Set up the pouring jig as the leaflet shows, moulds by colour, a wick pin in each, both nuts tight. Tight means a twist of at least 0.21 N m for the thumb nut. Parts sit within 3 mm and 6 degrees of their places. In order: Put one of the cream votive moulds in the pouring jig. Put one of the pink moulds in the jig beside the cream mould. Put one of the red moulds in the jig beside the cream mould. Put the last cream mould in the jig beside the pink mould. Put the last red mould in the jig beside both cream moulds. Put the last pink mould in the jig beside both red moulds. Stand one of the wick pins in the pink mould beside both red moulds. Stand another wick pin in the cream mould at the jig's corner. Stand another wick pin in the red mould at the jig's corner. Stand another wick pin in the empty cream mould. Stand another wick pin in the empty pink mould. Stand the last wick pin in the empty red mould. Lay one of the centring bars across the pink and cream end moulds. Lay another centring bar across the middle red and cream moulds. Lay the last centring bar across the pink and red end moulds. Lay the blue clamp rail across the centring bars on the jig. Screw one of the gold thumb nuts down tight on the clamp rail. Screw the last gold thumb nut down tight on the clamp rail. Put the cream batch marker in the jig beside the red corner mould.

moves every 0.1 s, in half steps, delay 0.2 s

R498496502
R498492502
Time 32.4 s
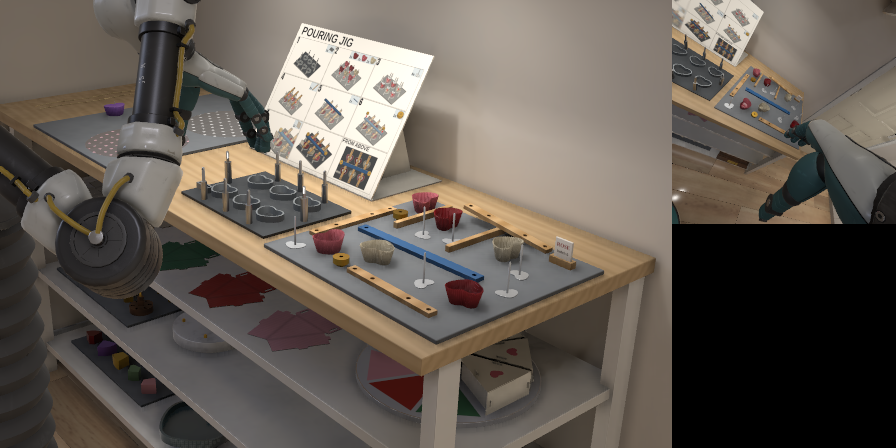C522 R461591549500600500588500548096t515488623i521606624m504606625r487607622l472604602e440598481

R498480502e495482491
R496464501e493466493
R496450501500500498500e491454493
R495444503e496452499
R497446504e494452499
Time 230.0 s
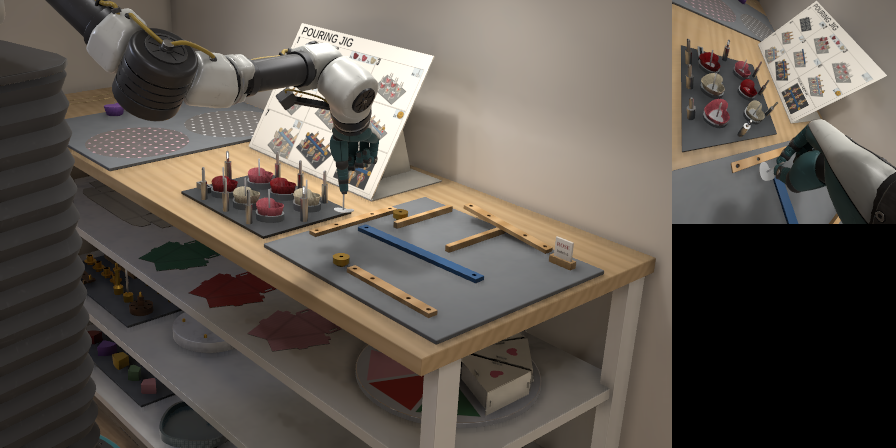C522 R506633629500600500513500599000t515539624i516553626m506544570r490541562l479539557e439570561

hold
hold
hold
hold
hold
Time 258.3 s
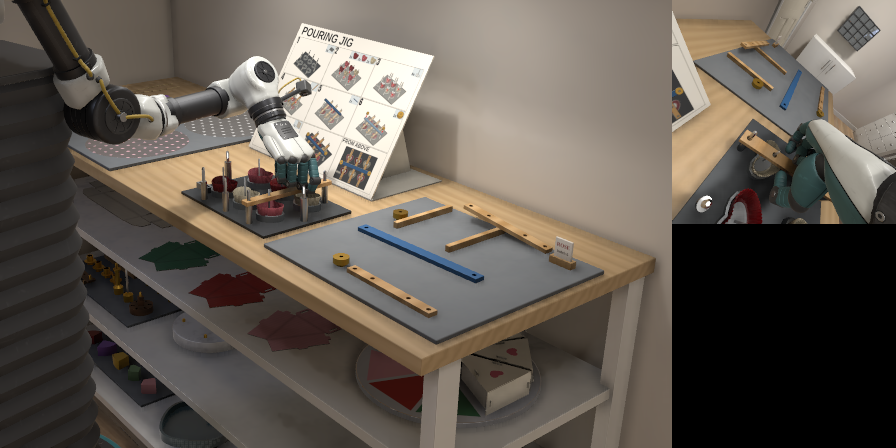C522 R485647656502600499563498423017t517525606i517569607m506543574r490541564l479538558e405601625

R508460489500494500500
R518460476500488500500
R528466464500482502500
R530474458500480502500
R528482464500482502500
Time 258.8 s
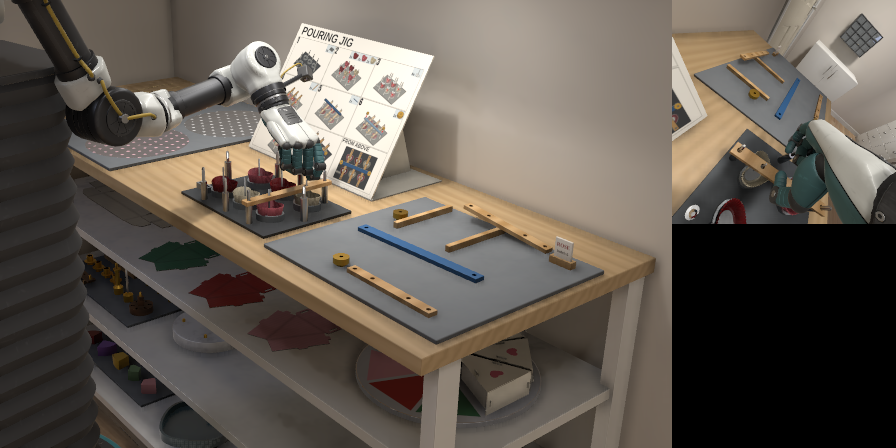C522 R488639653502600500568499426016t517525606i517569607m506544574r490541566l479539559e406601622

R520488475500488500500
R510492487500494500500
hold
hold
hold
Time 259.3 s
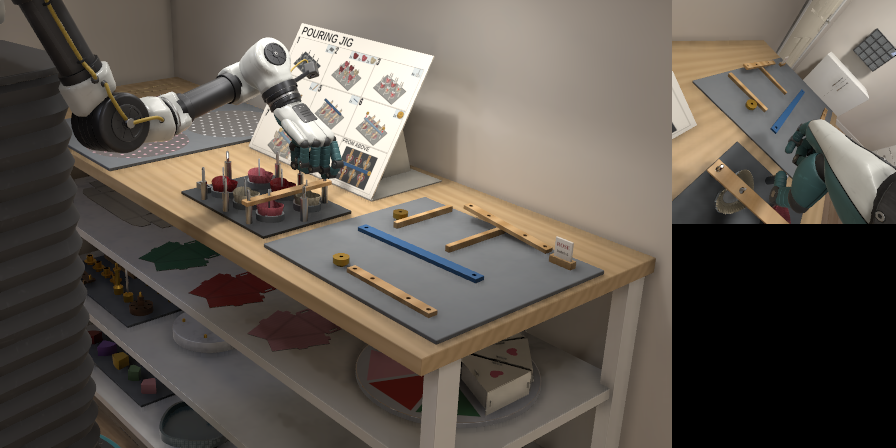C522 R493636646500600500576500435016t517525606i517569607m506544574r490541566l479539559e411602614

hold
hold
hold
R498498500
hold
R498498500
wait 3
B498497502
B496494505
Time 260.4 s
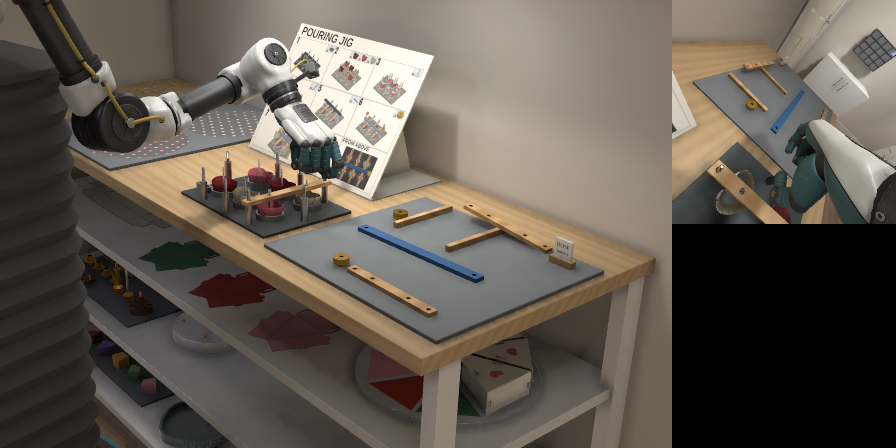C522 R493637646500600500576500435016t517525606i517569607m506544574r490541566l479539559e411602613

B495491508
B493488511
B491485513
B489482516
B488478519
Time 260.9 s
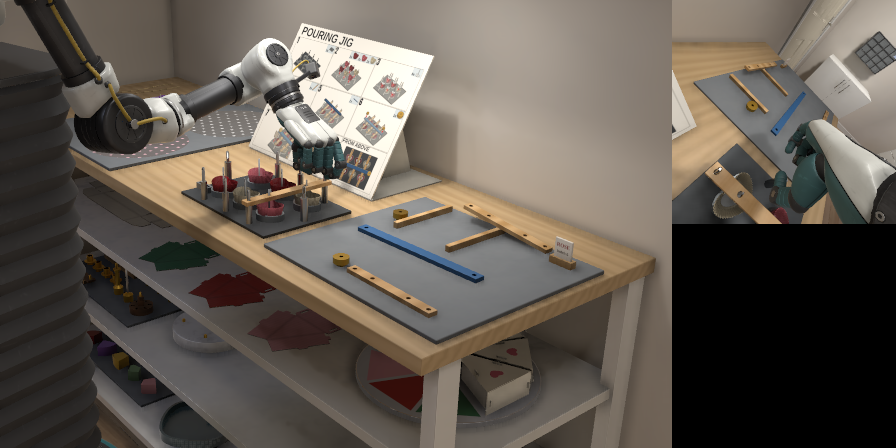C522 R494637645500600500577500437016t517525606i517569607m506544574r490541566l479539559e413602611

B486475521
B484473523
B483471525
B482468527
B481467528
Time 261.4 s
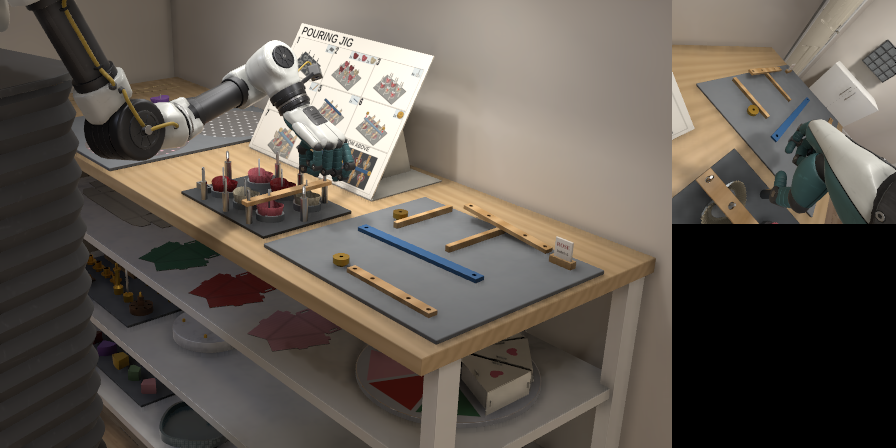C522 R498637643500600500582500443016t517525606i517569607m506544574r490541566l479539559e419602603

B480465531
B479463532
B478461533
B478460534
B477459535
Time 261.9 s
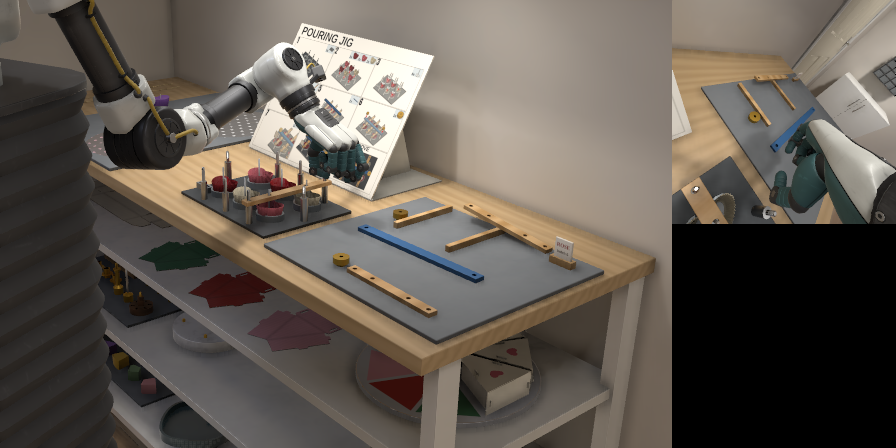C522 R503637640500600500588500452016t517525606i517569607m506544574r490541566l479539559e429602592

B476458536
B476458537
B477458536
B477458536
B476458536
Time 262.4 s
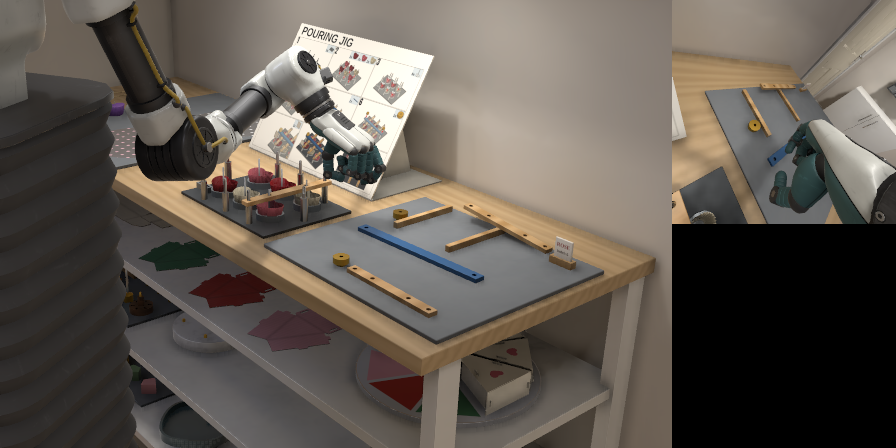C522 R510637637500600500594500465016t517525606i517569607m506544574r490541566l479539559e442602580

R500498500 B477459536
B477459535
B477460534
B478461533
B480463532
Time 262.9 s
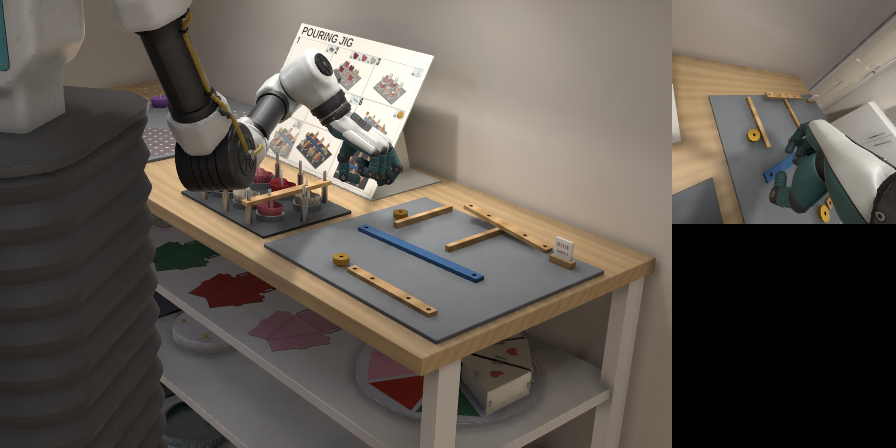C522 R517637636500600500597500477016t517525606i517569607m506544574r490541566l479539559e458602570

B480465530
B481467529
B482469527
B483471525
B485474522
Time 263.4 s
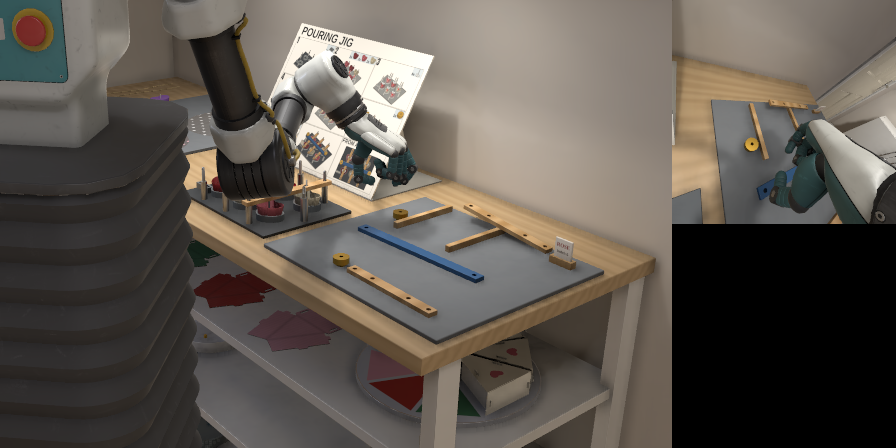C522 R524637635500600500599500489016t517525606i517569607m506544574r490541566l479539559e472602563

B487476520
B488480518
B490483516
B492485513
B493488510
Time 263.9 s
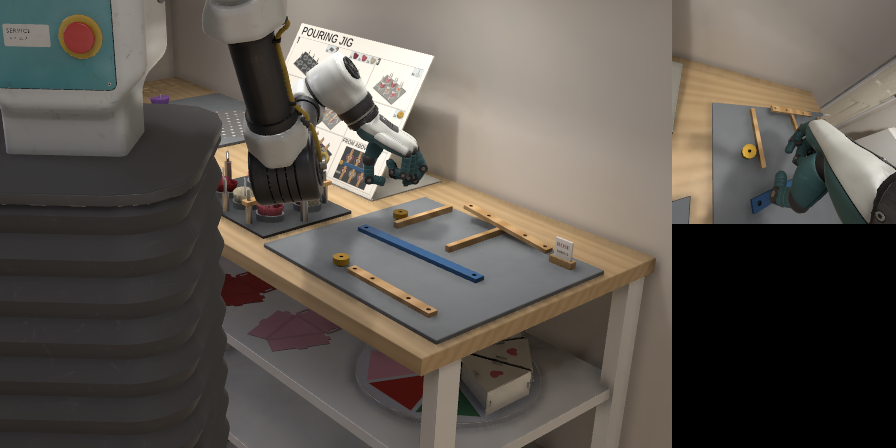C522 R528637635500600500600500496016t517525606i517569607m506544574r490541566l479539559e483602559

B495492507
B497495504
hold
hold
R502496500500498500500
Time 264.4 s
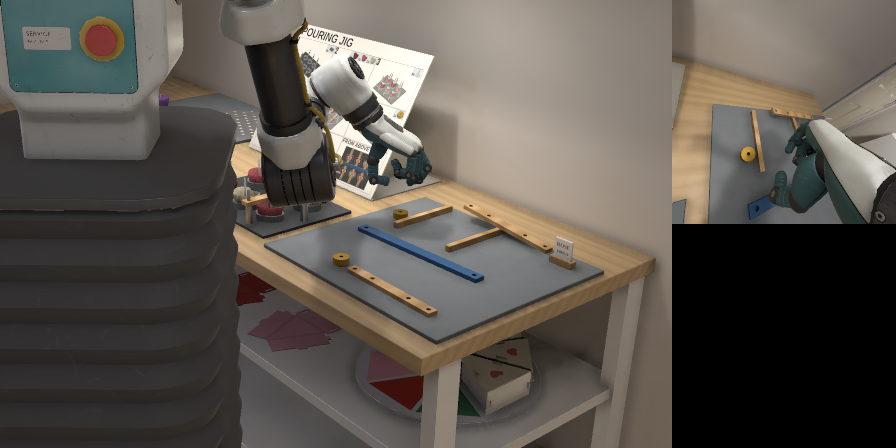C522 R529637635500600500600500499016t517525606i517569607m506544574r490541566l479539559e487602557

R521496495502492500500
R544496490504484501500
R567500485504474501500
R579504483506468501500
R583510482506464501500
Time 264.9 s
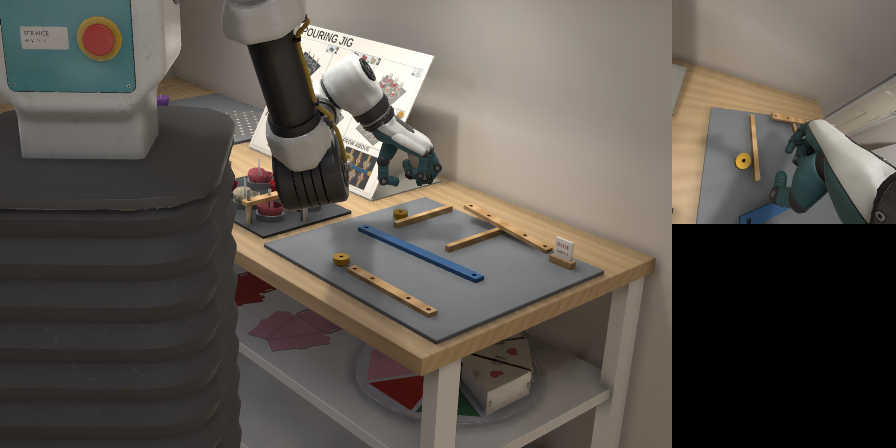C522 R535637634500600502600500507016t517525606i517569607m506544574r490541566l479539559e492602554

R585512482506464503500
R585516484506464503500
R587518484506466503500
R587522484506466503500
R583522484506466503500
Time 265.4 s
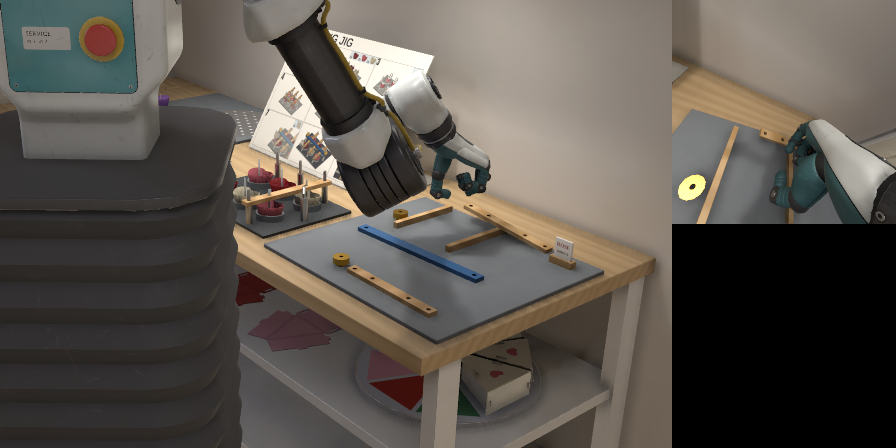C522 R558641631497600505593501538016t517525606i517569607m506544574r490541566l479539559e515596541

R573522484506470503500
R561522487506476503500
R542524492504484501500
R525522496502490500500
R510512497
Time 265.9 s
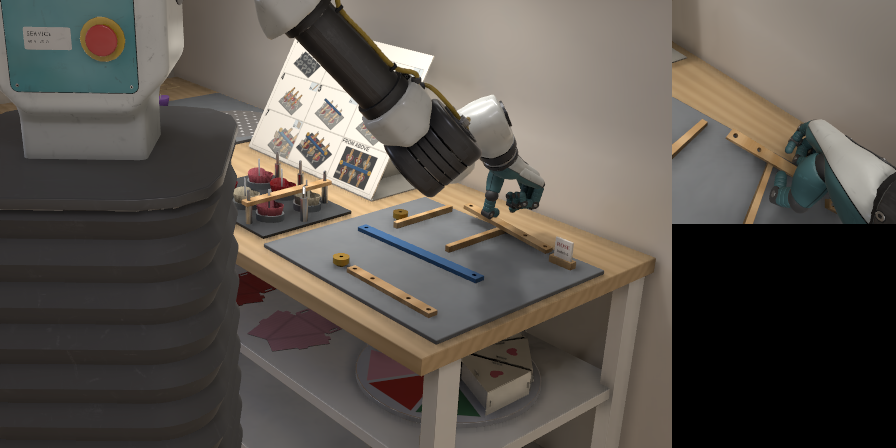C522 R577647627492599508580501561016t517525606i517569607m506544574r490541566l479539559e530586534

hold
R498498500
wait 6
R496496501
hold
hold
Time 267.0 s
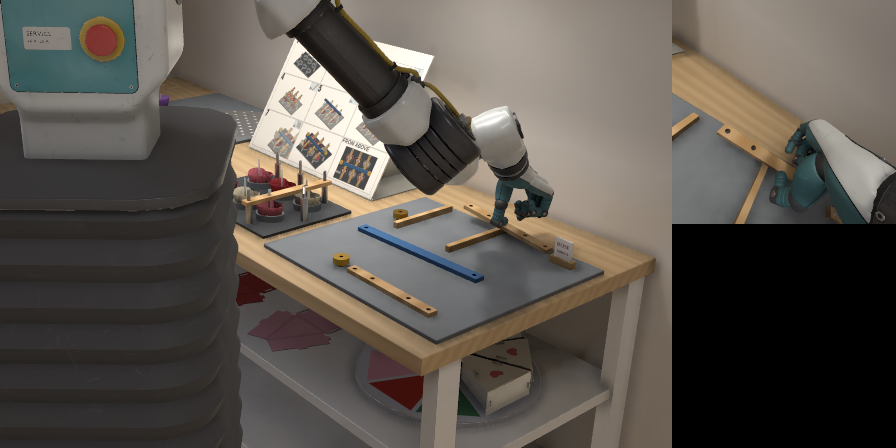C522 R579650627492599508578501563016t517525606i517569607m506544574r490541566l479539559e530585535

hold
R498498500
R498504500500498500500
R498508500
R498508500
R496508499
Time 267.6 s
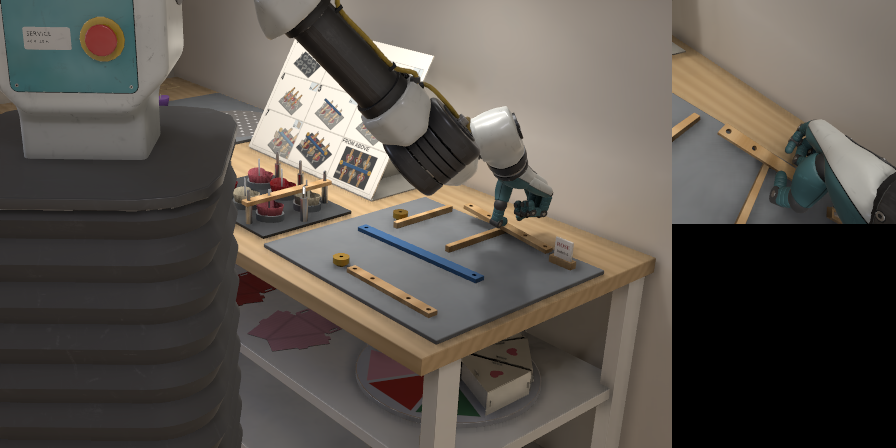C522 R579650627492599508578501563016t517525606i517569607m506544574r490541566l479539559e530586535

R498508500
R498508500
R498508500
hold
hold
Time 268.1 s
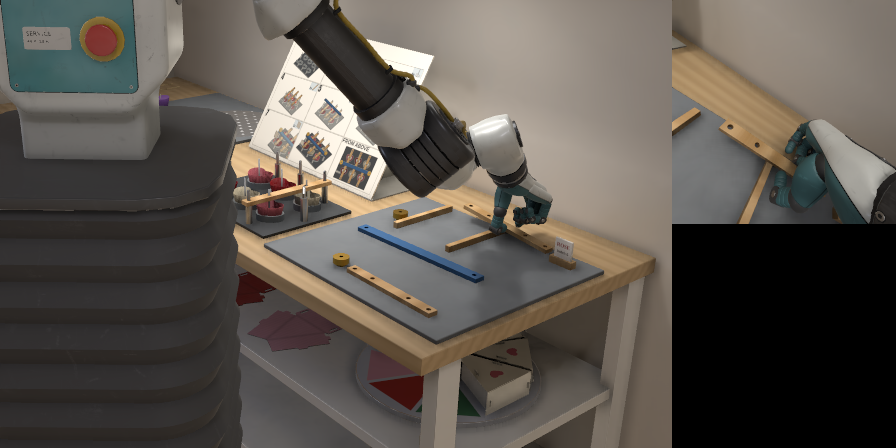C522 R579654627492599508577501563016t517525606i517569607m506544574r490541566l479539559e528587537

R498496500
hold
hold
Rt501505500i501495500
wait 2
Rt500502500i500495500
hold
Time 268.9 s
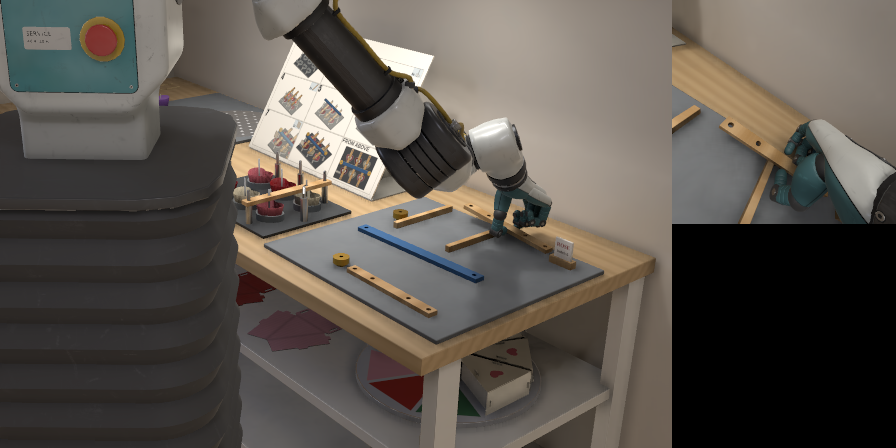C522 R579655627492599508577501563011t518528606i518565607m506544574r490541566l479539559e528587537

Rt500502500i500495500
Rt500501500i500499500
Rt500501499i500498499
Rt500504497i501495497m500500497r500500497l500500498
Rt500506496i501493496l501500497
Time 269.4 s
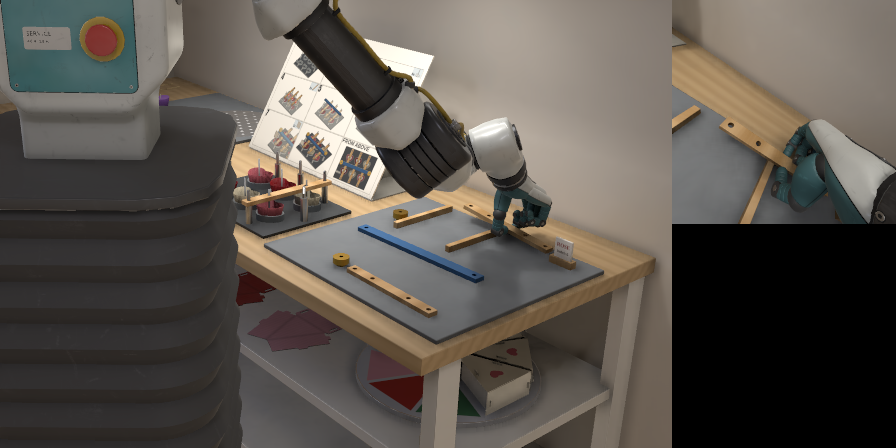C522 R579655627492599508577501563007t518530607i518561608m506544574r490541566l479539559e528587537

Rm500500497r500500497
Rt501506498i502492497m500500497r500500497l501501497
Rm500500497r500500497
Rm500500497r500500497l500500498
Rm500500497r500500497l500500498
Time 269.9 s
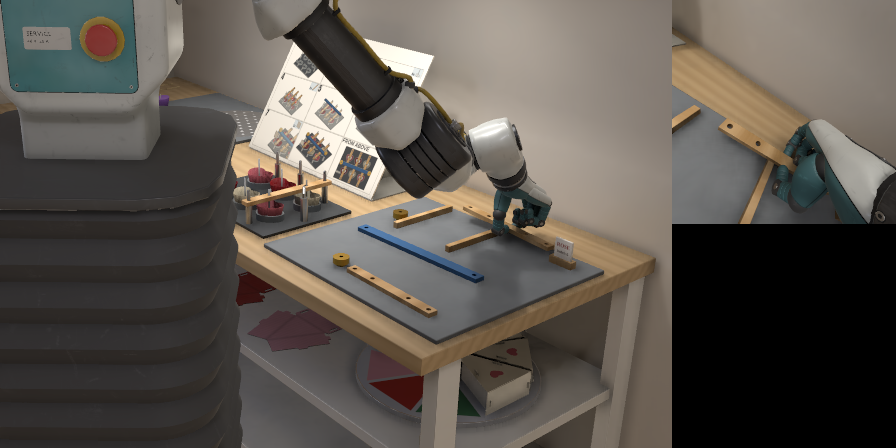C522 R579655627492599508577501563005t518532605i519560607m507544570r490541562l479540555e528587537

hold
R498492500m500500497r500501497l500501498
R498484500
R498474500
R496470499m500501498r499501499l500501499
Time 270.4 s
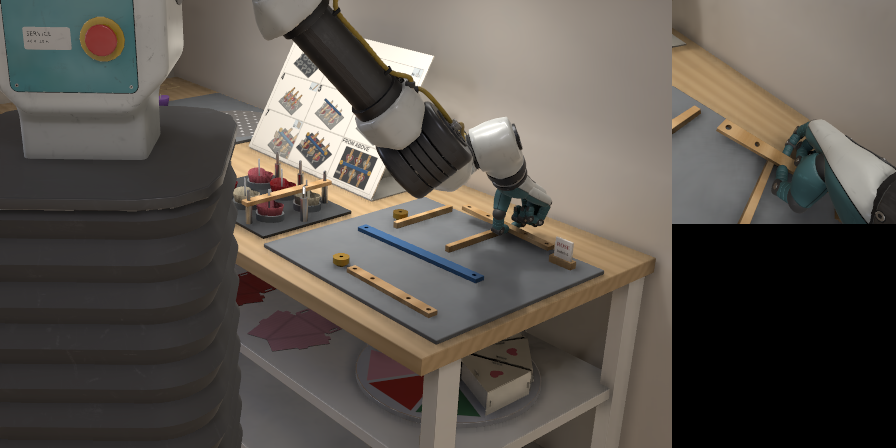C522 R579654627492599508577501563005t518533606i519560608m507544565r490541558l479540552e528587537

R479470505500492500500
R457472516500482500500
R433474527500472498500
R416474532498466498500
R406476535498462498500
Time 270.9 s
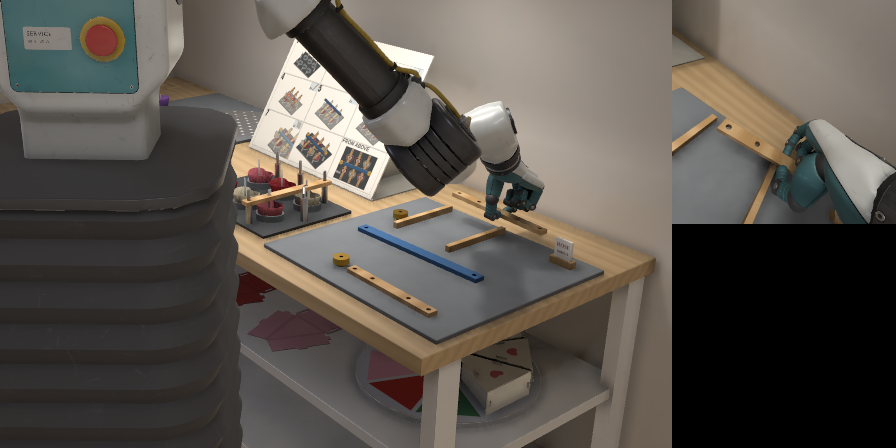C522 R573648630492599508572501569005t518533606i519560608m507545563r490542556l478541551e530585534

R406476537498462498500
R406478537498462498500
R406478537498462498500
R408480537498462498500
R408480535500462498500
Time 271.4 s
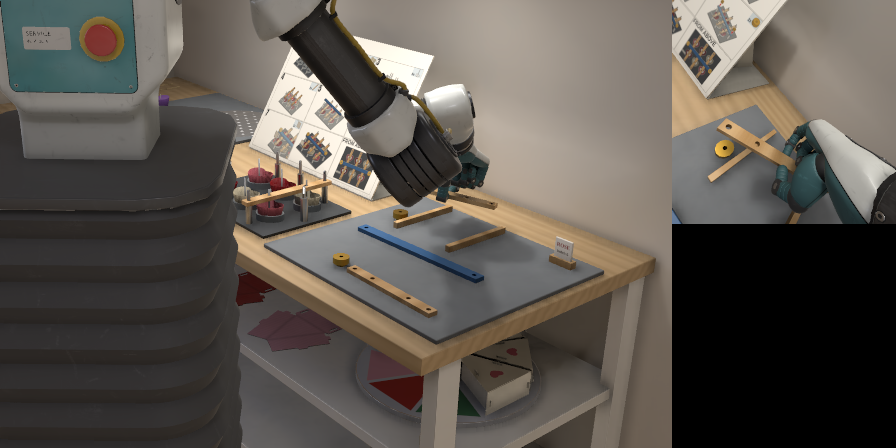C522 R550642638493600503545500589005t518533606i519560608m507545563r490542556l478541551e525590536

R406480537500462498500
R406480537500462498500
R406482537500462498500
R406482535500462498500
R406482535500462498500
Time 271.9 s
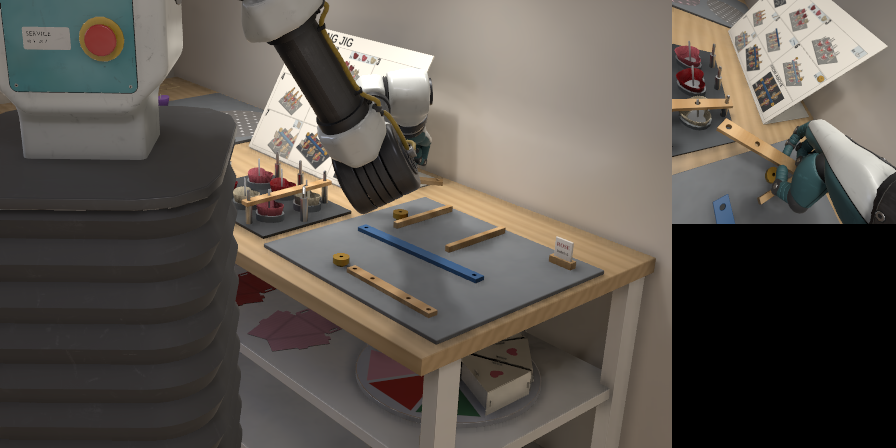C522 R527638648494600501513500599005t518533606i519560608m507545563r490542556l478541551e513596544

R406482535500460498500
R406484535500462498500
R406486535500462498500
R406490535501462496500
R406492535503462496500
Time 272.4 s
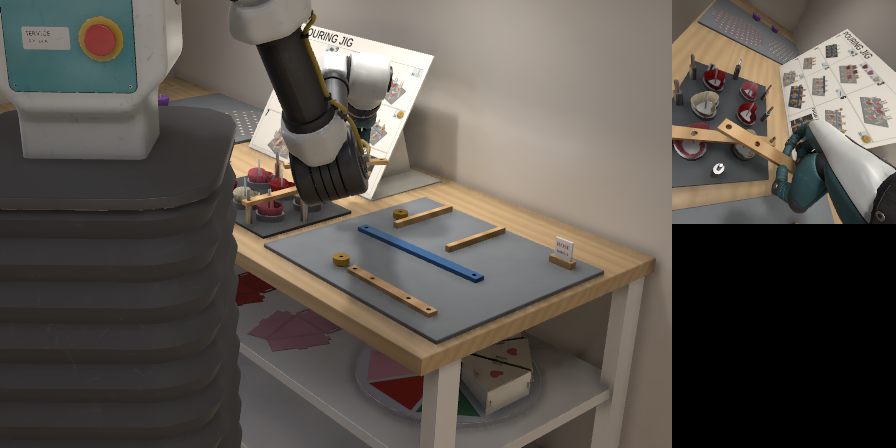C522 R503635657497600499479500598005t518533606i519560608m507545563r490542556l478541551e498600556

R406496533502462498500i500491495r500501499
R411498532502464498500
R417500528500466498500
R430502526502472498500
R449512517502480500500
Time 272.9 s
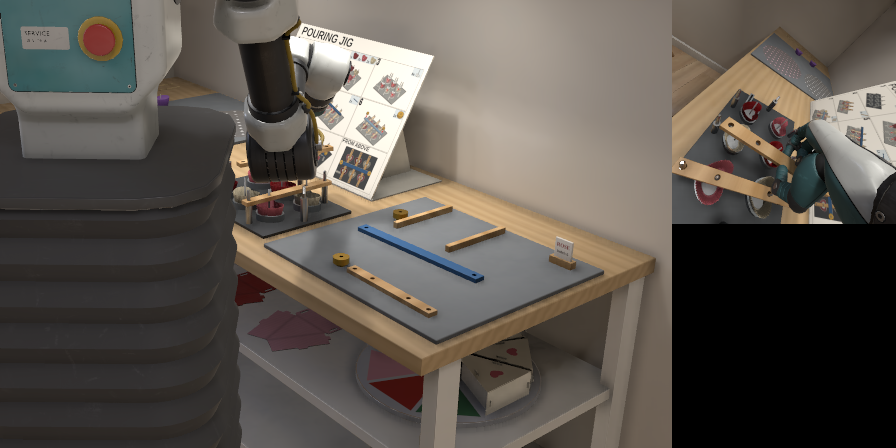C522 R479635666500600500448500585005t518533606i518560608m507545563r490543556l478541551e482597568

R471522508502488500500
R488518502
hold
R498496500500500500500
R498496498
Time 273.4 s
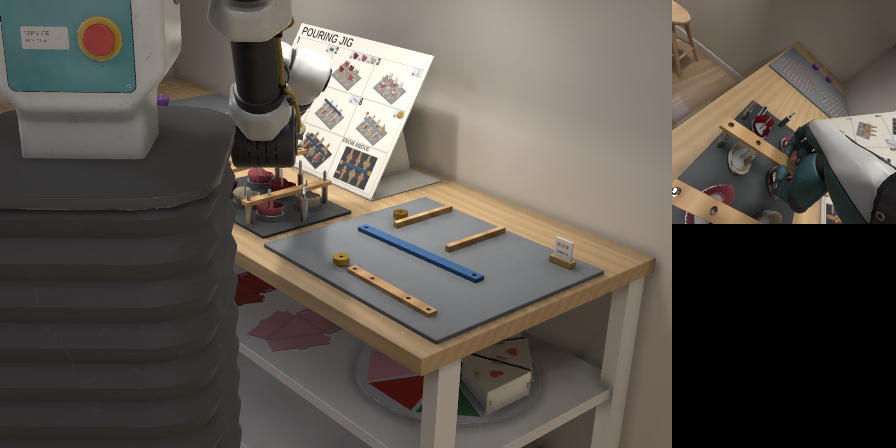C522 R470639669500600500437500578005t518533606i518560608m507545563r490543556l478541551e475594574

hold
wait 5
R499496496
hold
hold
hold
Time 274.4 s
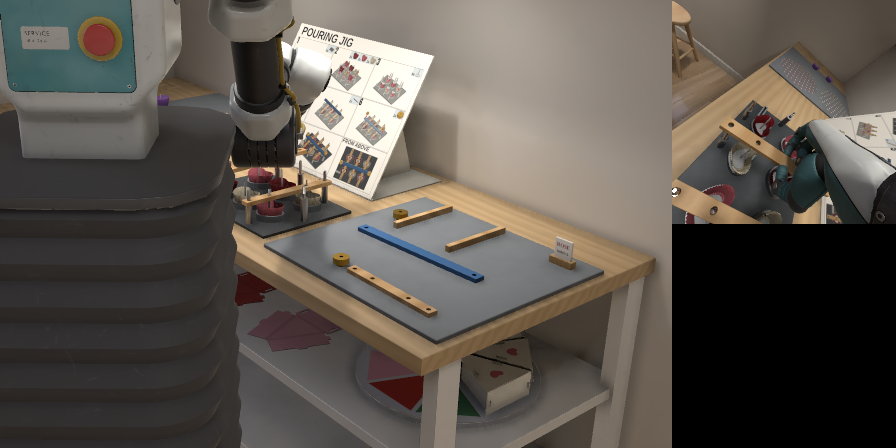C522 R470639669500600500437500578005t518533606i518560608m507545563r490543556l478541551e475594574

R498498500
R500500502496498501500
R500502502493498503500
R500504500
R498508498
R498508498
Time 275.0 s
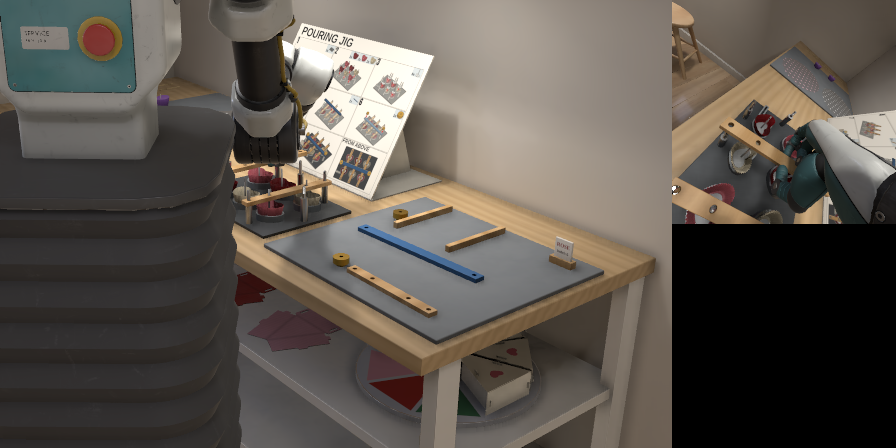C522 R471640670499600497437501577005t518533606i518560608m507545563r490543556l478541551e475593576

R498508498
R498508498
R498508500
R498508500
R496508497
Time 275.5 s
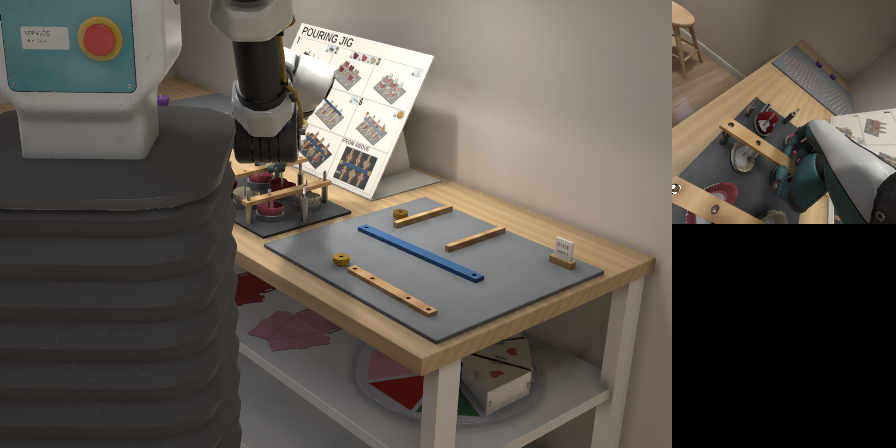C522 R471643669498600497437501577005t518533606i518560608m507545563r490543556l478541551e476593576

R496508497
R498508498
R498506500
R498508498
R498508498
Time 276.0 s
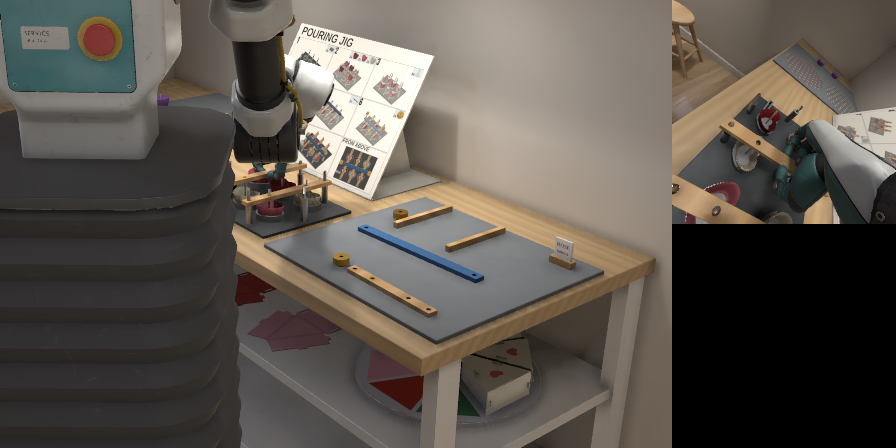C522 R471646670498600497437501577005t518533606i518560608m507545563r490543556l478541551e475593576

R498508498
R498508498
R498506498
hold
hold
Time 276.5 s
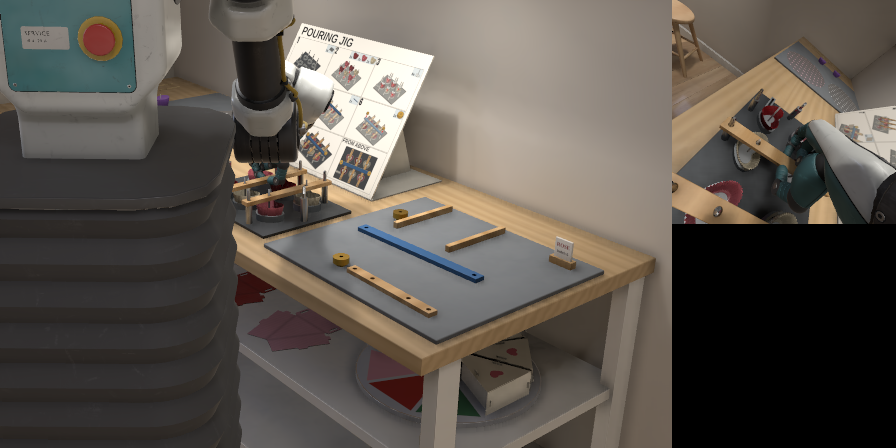C522 R471649669498600497437501577005t518533606i518560607m507545563r490543556l478541551e475593576

R498502498
R498504498
R498506498
Rt500505499
hold
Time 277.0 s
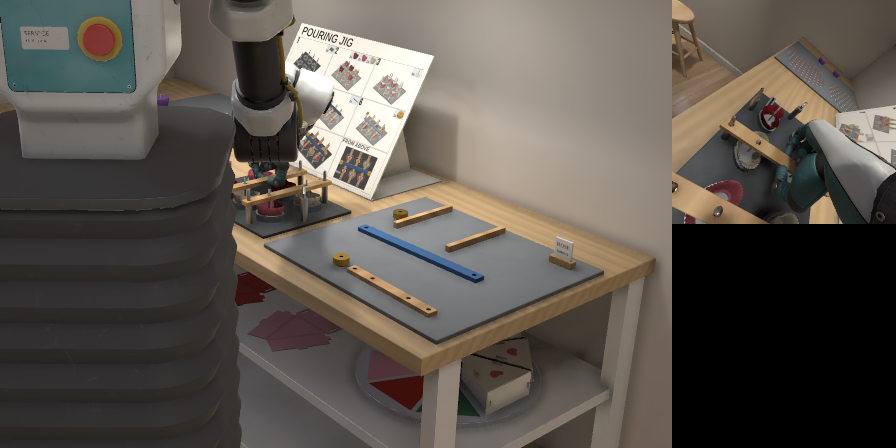C522 R471649670498600497437501577005t519533606i518560607m507545563r490543556l478541551e476593576

hold
R498498500500500500500
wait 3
R498496498
hold
Rt499507497
hold
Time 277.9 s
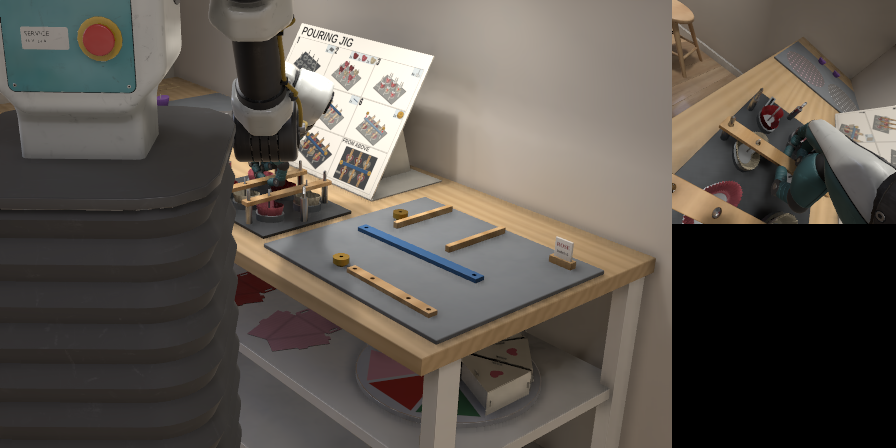C522 R471649670498600498437501577005t519532607i518559607m507545563r490543556l478541551e476593576

Rt500505497i501494497
Rt500502499i500498499
Rt501499500i500501500
Rt501496501i500503500
Rt500495501i499504500
Rt499492500i499508500m500499505r500498503l501498502
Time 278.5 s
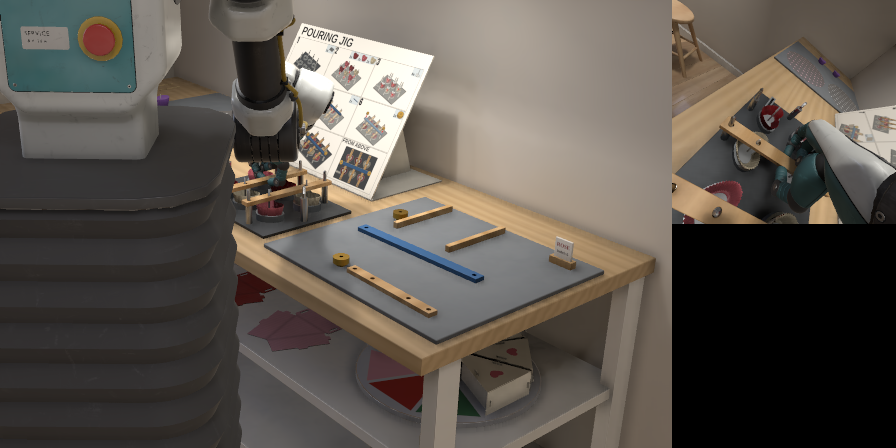C522 R471649670498600498437501577007t518531607i518561607m507545563r490543556l478541551e476593576

Rt498496499m500499506r500498506l500498505
Rm500500506r500499505l501498505
Rm500500506r500500503l500499503
Ri500500501m500500505r500500502l500500502
Rr500500502l500500502
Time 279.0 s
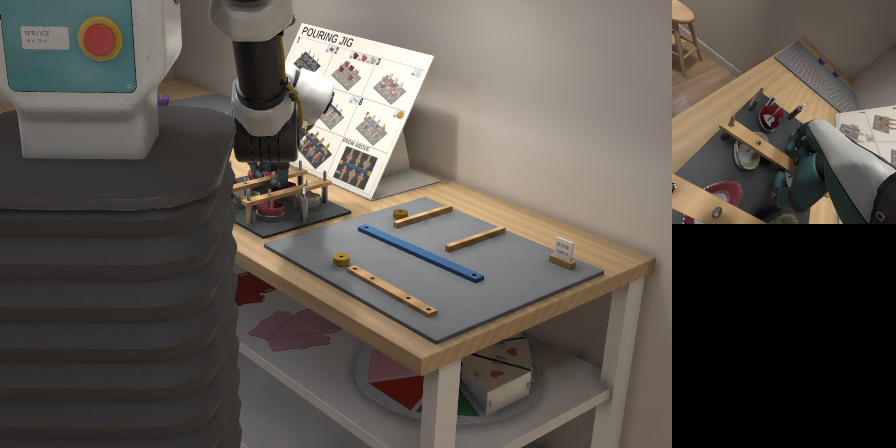C522 R471649670498600498437501577018t517524607i517569607m507544569r490541561l479539556e476593576

Rm500500502r500500502
R498496498r500500502l501500502
R499484496r500500502
R499468494r500500502
R507458483500508498500l500500501
R515458466500516498500
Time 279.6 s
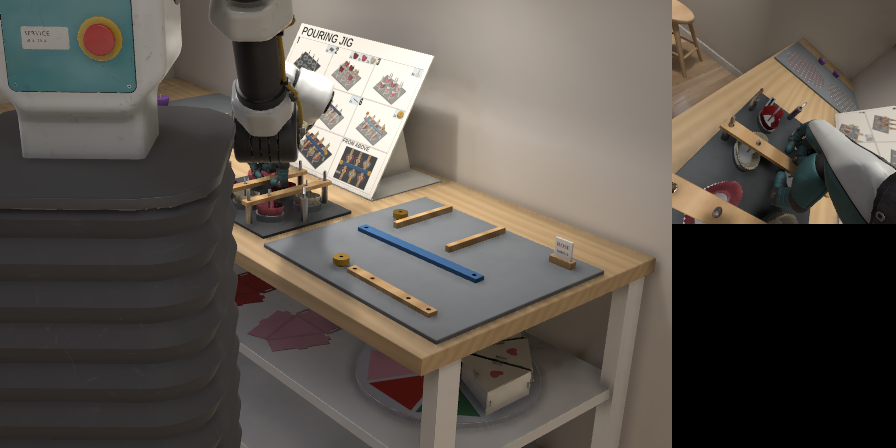C522 R471648670498600498437501577017t517524607i517569608m507544574r490541564l479539559e476593576

R526466443500526500500
R537470429500534500500
R540474421500538500500
R540476419498540500500
R540480419498540500500
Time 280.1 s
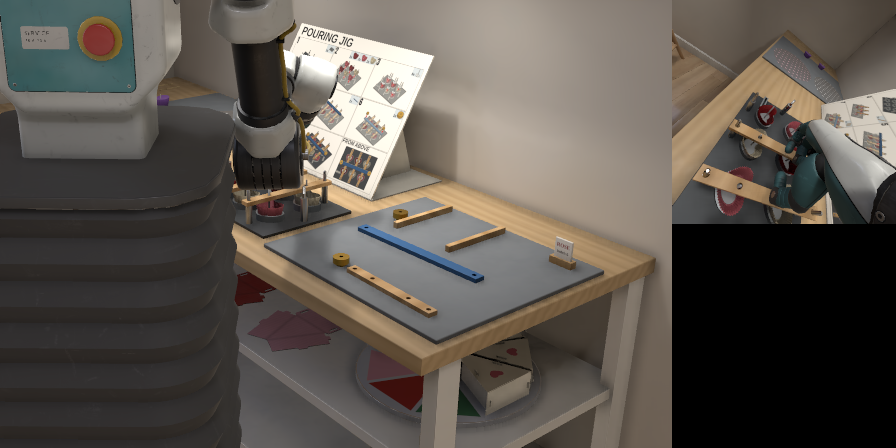C522 R476639659499600499451501587017t517524607i517569608m507544574r490541566l479539560e477601563

R540484419500540498500
R540490421500538498500
R540496421498538500500
R540506421498538500500
R540512421500538498500
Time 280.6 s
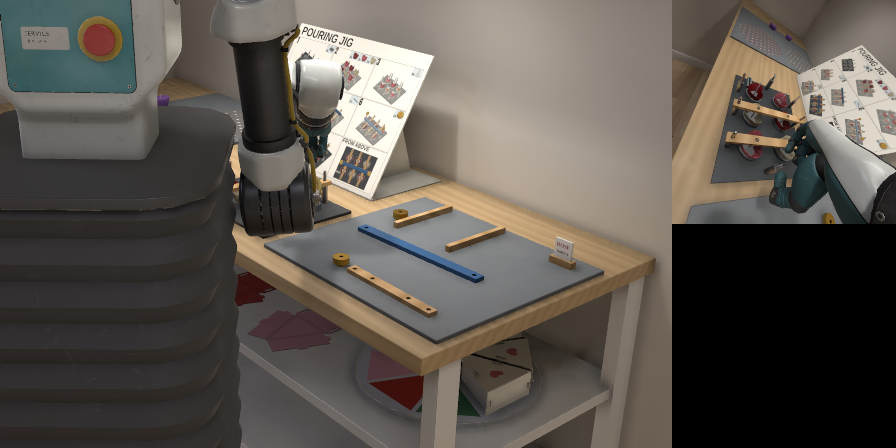C522 R487635639499600500484500599017t517524607i517569608m507544574r490541566l479539560e482607540

R540516421500538498500
R540518421500540498500
R540518421498540498500
R540520419498540498500
R540518421500538498500
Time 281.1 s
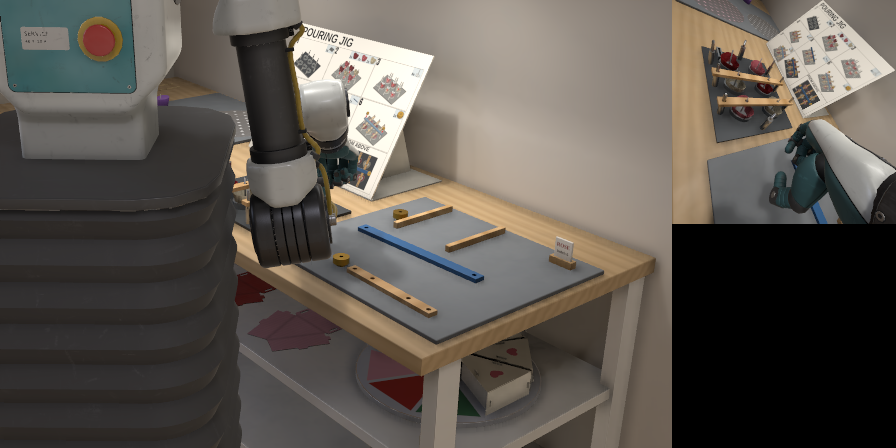C522 R498638619499600500518500598017t517524607i517569608m507544574r490541566l479539560e487606517

R537520423500538500500
R539520423498538500500
R539522423498540498500
R539522423498540498500
R537522425498538498500
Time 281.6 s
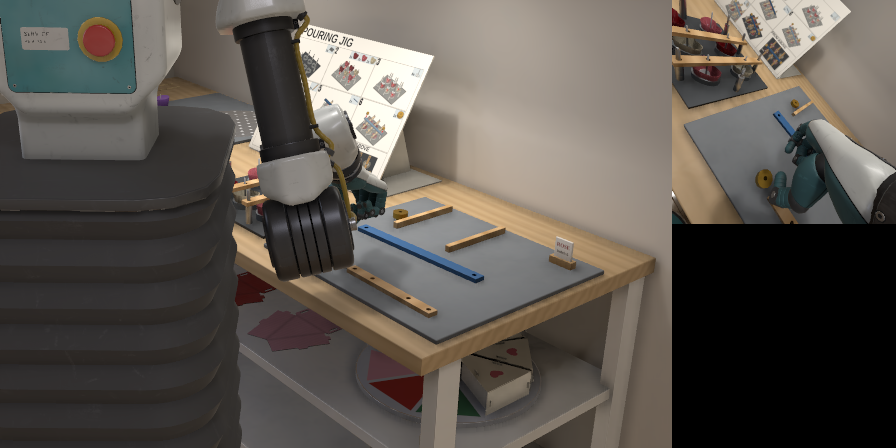C522 R507643600499600501548500588017t517524607i517569608m507544574r490541566l479539560e493599496

R534522432498534498500
R529522442500530500500
R522522459500522500500
R514522472498514498500
R506516487498508498500
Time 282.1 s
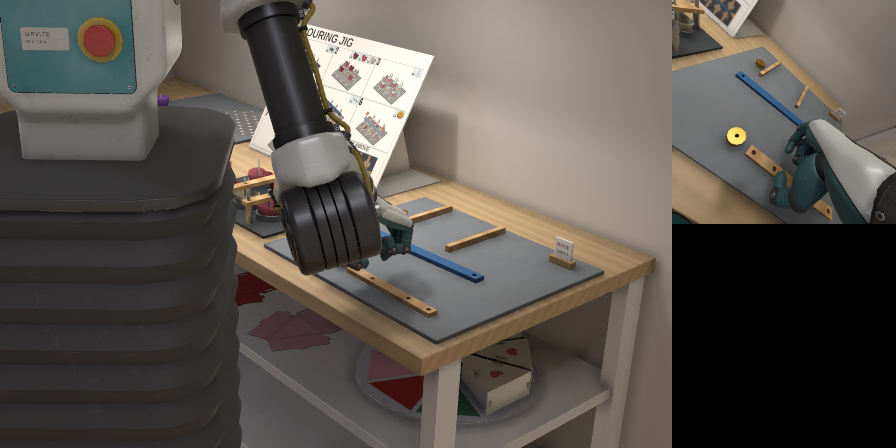C522 R518649579500600500575500566017t517524607i517569608m507544574r490541566l479539560e499590483

hold
hold
hold
hold
hold
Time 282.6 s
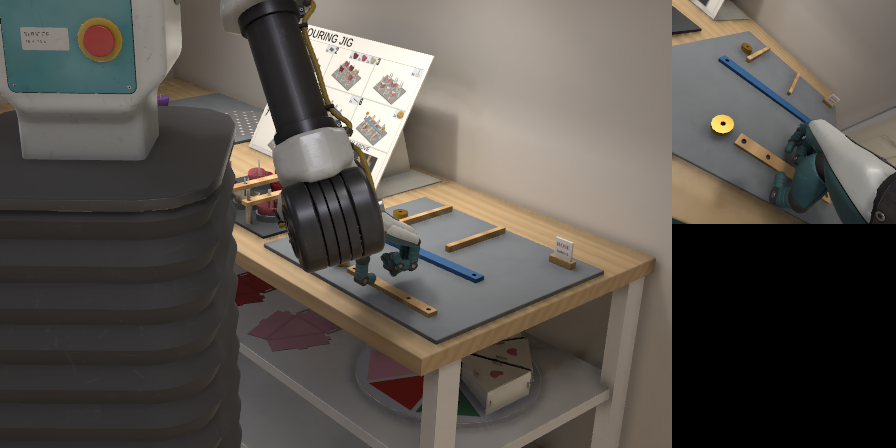C522 R520653575501600500580500560017t517524607i517569608m507544574r490541566l479539560e499589481

hold
R497498506
hold
hold
R498498502
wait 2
R498500502
R496504501
R496508501500500502500
R498508502
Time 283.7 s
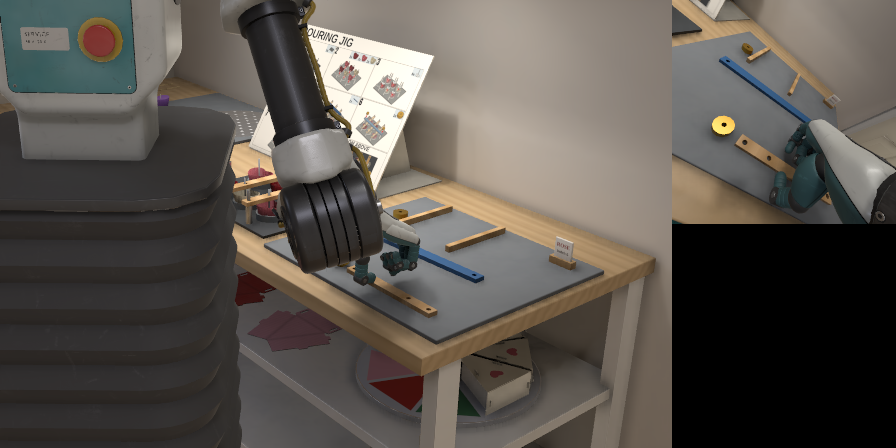C522 R520653576501600500580500560017t517524607i517569608m507544574r490541566l479539560e498590482

R498510502
R498510502
R498510502
R498508502
hold
